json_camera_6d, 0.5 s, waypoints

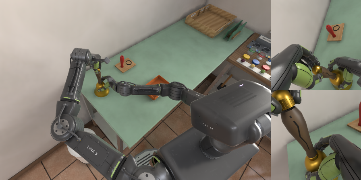R -230 -30 973, -83 33 44, -3 -82 57, 54, tips 15 10 125, 24 76 125, 7 82 125, -10 43 56, -22 41 51. L -213 -114 845, -7 57 82, -10 81 -57, 17, tips 15 -32 124, 21 -64 125, 4 -64 125, -13 -58 122, -27 -60 109. Base. Camera 855, 7 -57 -82
{"right": {"position": [-0.230, -0.030, 0.973], "rotation": [-0.550, -0.463, -0.696, -0.029, -0.822, 0.569], "gripper": 0.054, "thumb": [0.015, 0.010, 0.125], "index": [0.024, 0.076, 0.125], "middle": [0.007, 0.082, 0.125], "ring": [-0.010, 0.043, 0.056], "little": [-0.022, 0.041, 0.051]}, "left": {"position": [-0.213, -0.114, 0.845], "rotation": [0.993, 0.118, -0.001, -0.097, 0.815, -0.571], "gripper": 0.017, "thumb": [0.015, -0.032, 0.124], "index": [0.021, -0.064, 0.125], "middle": [0.004, -0.064, 0.125], "ring": [-0.013, -0.058, 0.122], "little": [-0.027, -0.060, 0.109]}, "base": [0.000, 0.000, 0.000]}

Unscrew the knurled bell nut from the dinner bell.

{"right": {"position": [-0.230, -0.030, 0.974], "rotation": [-0.552, -0.464, -0.693, -0.027, -0.820, 0.571], "gripper": 0.039, "thumb": [0.016, 0.031, 0.122], "index": [0.023, 0.067, 0.123], "middle": [0.006, 0.072, 0.124], "ring": [-0.011, 0.042, 0.056], "little": [-0.021, 0.041, 0.052]}, "left": {"position": [-0.212, -0.117, 0.847], "rotation": [0.605, -0.632, 0.484, 0.793, 0.530, -0.300], "gripper": 0.002, "thumb": [0.016, -0.045, 0.120], "index": [0.020, -0.055, 0.123], "middle": [0.004, -0.059, 0.124], "ring": [-0.013, -0.058, 0.122], "little": [-0.027, -0.060, 0.109]}, "base": [0.000, 0.000, 0.000]}
